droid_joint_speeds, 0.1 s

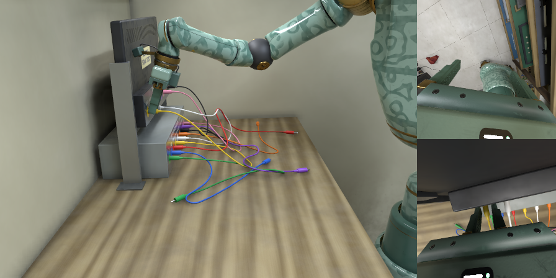R joints 22 55 11 81 75 -115 74, 437 -650 974, 20 -28 -94, -80 -60 1, 23. L joints 29 -13 13 99 56 -165 59, 461 241 885, 0 0 -100, 0 -100 0, 110. Torso joints 371. Base. Camera 1175 181 1230, -72 -62 -31, -64 77 -5

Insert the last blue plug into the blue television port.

[-0.03, 0.01, 0.03, 0.04, 0.04, -0.04, 0.04, 0.79, 0.00, -0.01, 0.00, 0.01, 0.00, -0.01, 0.00, 0.00, 0.000, 0.000, 0.000, 0.00]
